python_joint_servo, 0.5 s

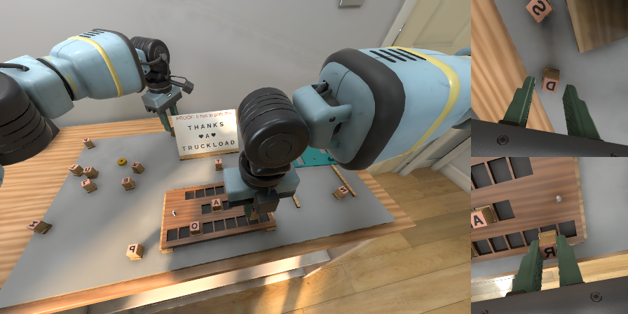R joints 139 21 -98 120 102 -81 86, 381 -39 893, 1 0 -100, 19 -98 0, 17. L joints 132 16 -107 43 -73 87 -86, 692 213 879, 0 1 -100, -93 37 0, 34. Torso joints 323. Base. Head 0 47. Camera 220 0 1223, 68 0 -73, 0 -100 0
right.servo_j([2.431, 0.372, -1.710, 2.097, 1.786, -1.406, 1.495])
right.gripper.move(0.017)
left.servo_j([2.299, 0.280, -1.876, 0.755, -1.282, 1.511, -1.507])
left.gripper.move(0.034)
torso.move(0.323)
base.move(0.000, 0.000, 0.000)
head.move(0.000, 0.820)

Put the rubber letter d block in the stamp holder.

right.servo_j([2.408, 0.362, -1.764, 2.106, 1.735, -1.360, 1.509])
right.gripper.move(0.000)
left.servo_j([2.270, 0.286, -1.882, 0.772, -1.292, 1.477, -1.504])
left.gripper.move(0.000)
head.move(-0.002, 0.820)
